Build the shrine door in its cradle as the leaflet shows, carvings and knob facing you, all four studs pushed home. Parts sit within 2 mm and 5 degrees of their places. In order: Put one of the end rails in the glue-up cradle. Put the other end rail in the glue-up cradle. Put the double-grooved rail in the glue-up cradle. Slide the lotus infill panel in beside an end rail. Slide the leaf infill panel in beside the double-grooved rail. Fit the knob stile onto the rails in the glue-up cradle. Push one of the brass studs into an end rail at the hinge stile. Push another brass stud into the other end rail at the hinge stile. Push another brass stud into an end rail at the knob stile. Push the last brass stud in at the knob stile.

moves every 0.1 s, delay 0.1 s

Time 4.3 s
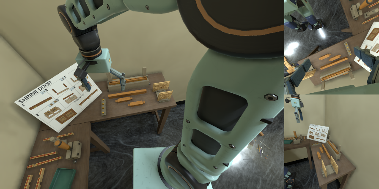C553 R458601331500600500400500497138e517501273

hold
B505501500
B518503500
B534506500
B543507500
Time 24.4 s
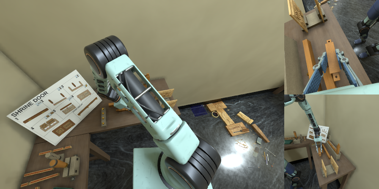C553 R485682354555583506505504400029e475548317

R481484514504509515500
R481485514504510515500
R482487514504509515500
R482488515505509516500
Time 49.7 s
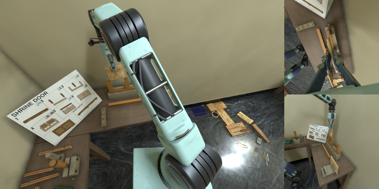C553 R453622393506600499479503598010e487534316

R500507500
R500509500
R501511501
R500500501500500500500
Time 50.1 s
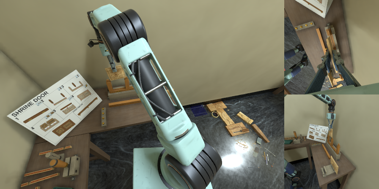C553 R453623393507600499479502598010e487535317

R501497501500500501500
hold
hold
hold
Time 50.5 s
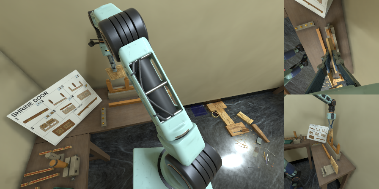C553 R453623393506600499479502598010e487534316

hold
hold
hold
R501497501498500504500
R501493501496500508500
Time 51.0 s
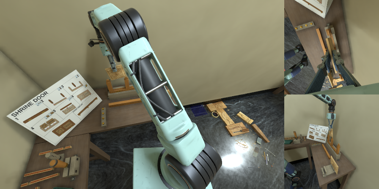C553 R453623392506600499479502598010e487534316

R502492502495500510500
R501494501495499510500
R500497501497499506500
hold
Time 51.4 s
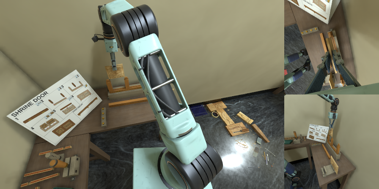C553 R454620393494600493478506597010e493533319

hold
hold
hold
R500500500500501501500
R500502500
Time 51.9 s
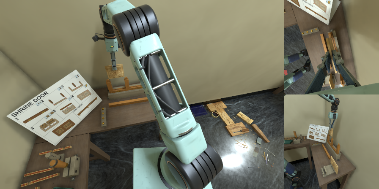C553 R454620393492599492478506597010e494533320

R500504499
R500506499
R499506500
R500506500
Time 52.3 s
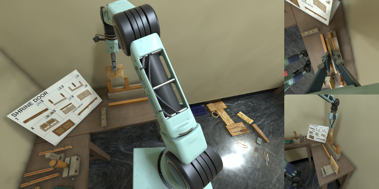C553 R454621393491599492479506598010e494533320

R500505500
R500505500
R500505500
R500506500
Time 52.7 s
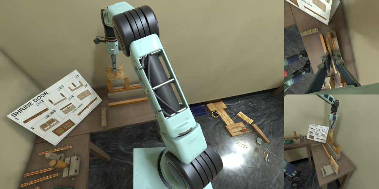C553 R454624393491599492479506598010e494534320

R500506500
R500506500
R500505500
R500505500
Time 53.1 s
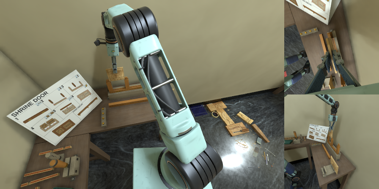C553 R454627393491599492479506598010e493535321

R500505500
R500504499
hold
hold
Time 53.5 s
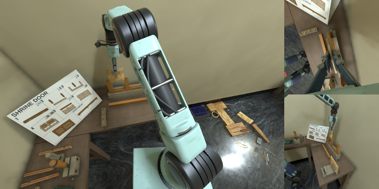C553 R454629393491599492479506598010e493535321

hold
R500509501
R500519501
R500527500
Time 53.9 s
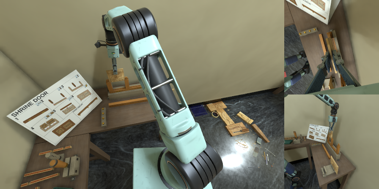C553 R453630393491599492479506598010e493536321

R500529500
R500531500
R500529500
R500522500
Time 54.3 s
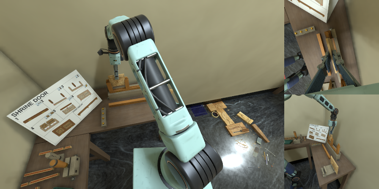C553 R454643393491599492479506597010e492540324

R500514500
R500510500
R500509500
R500508500
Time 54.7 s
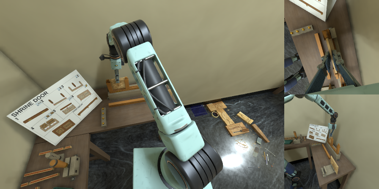C553 R454650393491599492479506598010e491543326

R500507500
R500505500
hold
hold
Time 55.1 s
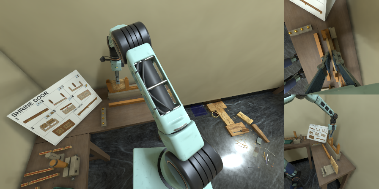C553 R453653393491599492479506598010e490544326

R500500500
hold
R500500500500500500500
hold
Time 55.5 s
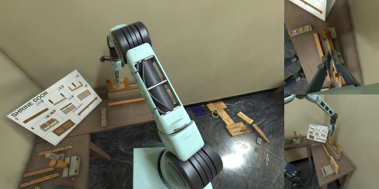C553 R453653393491599492479506598010e490544326

R500501500500500500518
hold
hold
hold
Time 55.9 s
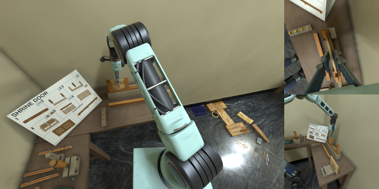C553 R453653393491599492479506598023e490544326

hold
hold
R500496501
R501488501
R506478501500500500504
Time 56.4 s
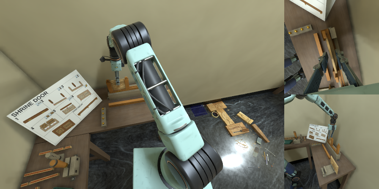C553 R453652393491599492479506598028e490544326

R516467502502500500500
R528465502503499501500
R540471500503499501500
R549481498502500500500
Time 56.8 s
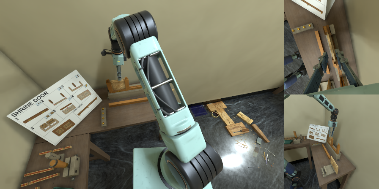C553 R460640394491599495478503598029e495535322

R553491496
R554499495500501499500
R554506494
R552511493501500499500
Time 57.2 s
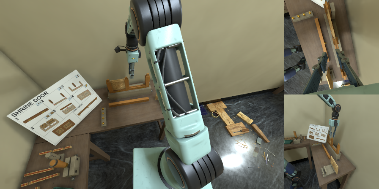C553 R482635393490599497479501598032e506525318

R551515492501500498500
R550518492500501498500
R551520492500501498500
R550521492501501498500
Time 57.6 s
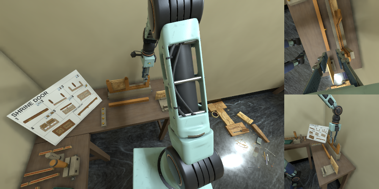C553 R505641389492600498480500598032e514522318

R549522492501500498500
R548523492501500497500
R547524493502501497500
R540523493503500497500
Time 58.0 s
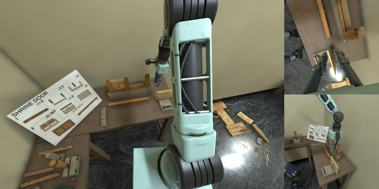C553 R526651386495600500480499598032e522523320

R529521495503500497500
R515515498503500497500
R506508499
hold
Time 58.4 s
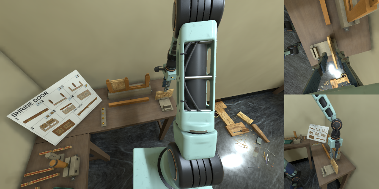C553 R539660384498600504480496598032e527525323

hold
hold
R500506501
R499514501500500501500
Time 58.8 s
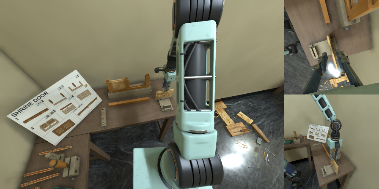C553 R540660384499600505480495598032e526525323

R499521500
R500523500
R500521500
R500516501
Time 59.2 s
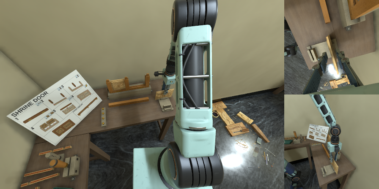C553 R540669384498600504480496598032e527530327

R500508500
hold
hold
hold
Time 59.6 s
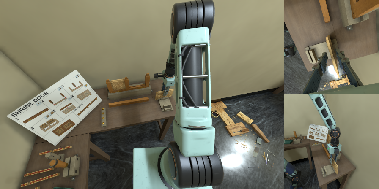C553 R540673384498600504480495598032e528532329

R500500500500500500468
hold
hold
hold
hold
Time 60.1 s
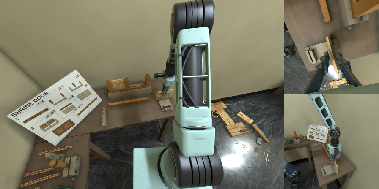C553 R540672384498600504480495598013e528532329

hold
hold
hold
R500490500
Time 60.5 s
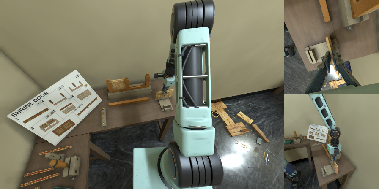C553 R540673384498600504480495598010e528532329

R498478501499500500500
R491465504
R482457507499499500500
R471456510499499500500
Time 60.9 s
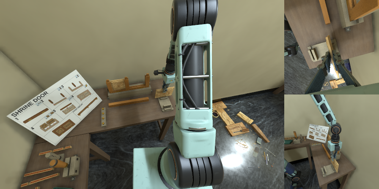C553 R538664384498600503480497598010e526528325

R464460509498500500500
R459462509498501500500
R459463507498501500500
R458464505498501500500
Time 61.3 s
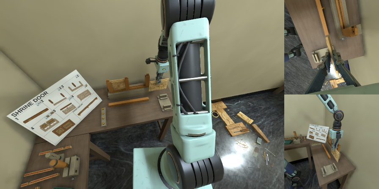C553 R526648388498600501480498598010e518522318

R458465504498501500500
R457465505498501500500
R457467508499501500500
R458469514
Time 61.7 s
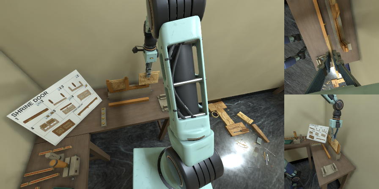C553 R505630390499600498481501598010e511520314

R461474519500500499500
R470485519500499499500
R480495516501498500500
R491499509
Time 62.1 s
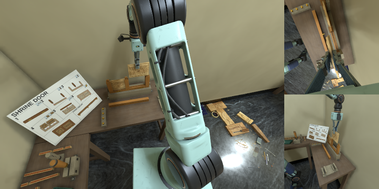C553 R489619397500600498481502598010e505524316

R497499503
R500500500501500500500
hold
hold
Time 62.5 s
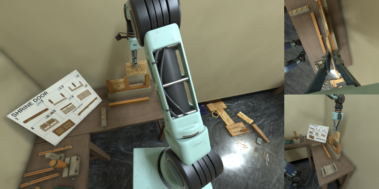C553 R486619400500600499480501598010e504526317

R500501500
R500503501501499501500
R500505501
R501505501
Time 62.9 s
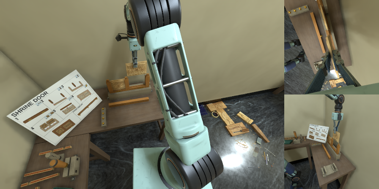C553 R486620400499600500479500598010e504525317

R500505500
R500506500
R500506500
R500506500
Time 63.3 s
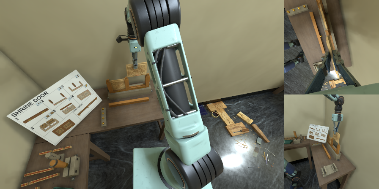C553 R486623400499600500479500598010e504526318

R500506500
R500505500
R500505500
R500505500
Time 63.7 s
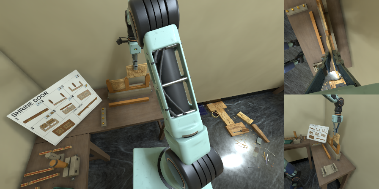C553 R486625400499600500479500598010e503527318

R500505500
R500505500
R500504500
hold
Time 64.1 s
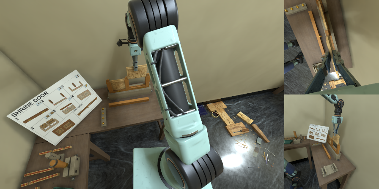C553 R486627400499600500479500598010e503527319

hold
hold
R500509500
R500519500
R500527500
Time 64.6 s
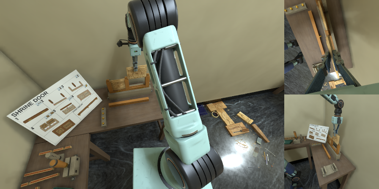C553 R486629400499600500479500598010e503528319

R500530500
R500531500
R500529500
R500523500
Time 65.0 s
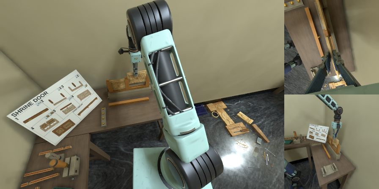C553 R486642400499600500479500598010e502532323

R500514500
R500510500
R500509500
R500508500
